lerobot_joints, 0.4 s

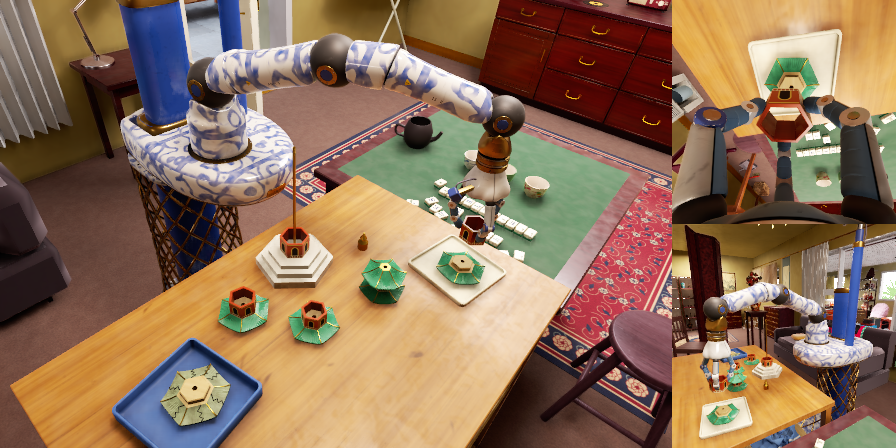R joints -12 63 18 43 -18 73 -110, 680 205 150, 7 0 -100, -71 71 -5, 48, tips 0 -31 146, 28 16 147, -28 17 147. Torso joints 583. Base. Camera 930 -557 757, -49 59 -64, 73 68 5
{"j1.pos": -12.2, "j2.pos": 63.1, "j3.pos": 18.3, "j4.pos": 42.6, "j5.pos": -18.3, "j6.pos": 72.6, "j7.pos": -109.8, "grip.pos": 34, "thumb_x.pos": 0.0, "thumb_y.pos": -31.0, "thumb_z.pos": 146.3, "index_x.pos": 28.4, "index_y.pos": 16.2, "index_z.pos": 146.6, "middle_x.pos": -28.4, "middle_y.pos": 16.8, "middle_z.pos": 146.6, "t1.pos": 582.6, "forward.pos": 0.0, "left.pos": 0.0, "turn_left.pos": 0.0}

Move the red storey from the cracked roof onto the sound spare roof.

{"j1.pos": -12.9, "j2.pos": 64.2, "j3.pos": 18.3, "j4.pos": 40.4, "j5.pos": -18.4, "j6.pos": 73.6, "j7.pos": -110.2, "grip.pos": 24, "thumb_x.pos": 0.0, "thumb_y.pos": -18.8, "thumb_z.pos": 142.3, "index_x.pos": 11.0, "index_y.pos": 5.7, "index_z.pos": 139.6, "middle_x.pos": -11.5, "middle_y.pos": 6.2, "middle_z.pos": 140.2, "t1.pos": 582.6, "forward.pos": 0.0, "left.pos": 0.0, "turn_left.pos": 0.0}
